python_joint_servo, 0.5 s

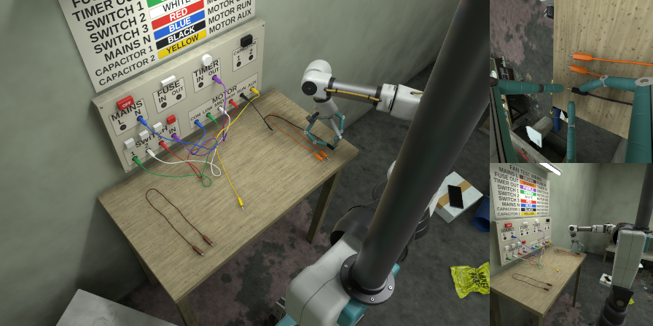R joints 67 76 -70 103 94 -109 52, 390 -508 13, -45 -1 -89, 81 -42 -41, 33, tips 0 -23 168, 20 11 168, -20 11 167. Torso joints 287. Base. Camera -17 295 1036, 44 -41 -80, -66 -75 1
arm.servo_j([1.176, 1.326, -1.221, 1.792, 1.633, -1.904, 0.909])
arm.gripper.move(0.033)
arm.move_thumb(0.000, -0.023, 0.168)
arm.move_index(0.020, 0.011, 0.168)
arm.move_middle(-0.020, 0.011, 0.167)
torso.move(0.287)
base.move(0.000, 0.000, 0.000)

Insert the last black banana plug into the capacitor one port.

arm.servo_j([1.198, 1.227, -1.222, 1.646, 1.616, -1.994, 0.409])
arm.move_thumb(0.000, -0.022, 0.168)
arm.move_middle(-0.019, 0.012, 0.167)
